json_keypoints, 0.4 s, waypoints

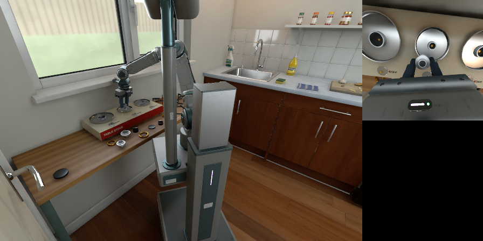R 441 363 129, 11 14 -98, 73 -68 -2, 36. Base. Camera -701 273 605, 85 -23 -48, -26 -97 0
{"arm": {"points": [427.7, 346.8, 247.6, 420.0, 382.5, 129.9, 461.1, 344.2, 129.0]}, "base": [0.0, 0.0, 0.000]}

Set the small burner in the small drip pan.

{"arm": {"points": [471.1, 352.0, 251.5, 471.3, 385.3, 133.7, 502.1, 348.9, 133.2]}, "base": [0.1, 0.0, 0.000]}
